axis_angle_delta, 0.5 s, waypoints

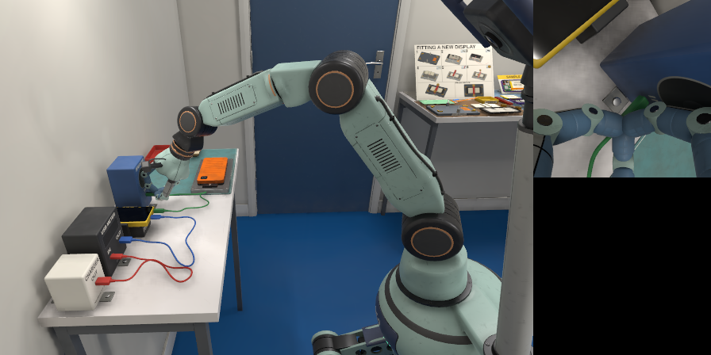R 624 -212 42, 55 -8 -83, 27 -92 27, 0, tips 0 -6 133, 8 4 131, -6 5 134. Base. Camera 352 607 516, -3 -88 -47, -100 4 -2

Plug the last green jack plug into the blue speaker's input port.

position: -0.3 0.0 0.1; rotation: -0.37 0.91 -0.19 0.2; thumb: 0.0 0.7 -0.3; index: -0.2 -0.1 -0.2; middle: 0.9 -0.6 -0.6
base: 0.1 0.0 0.1
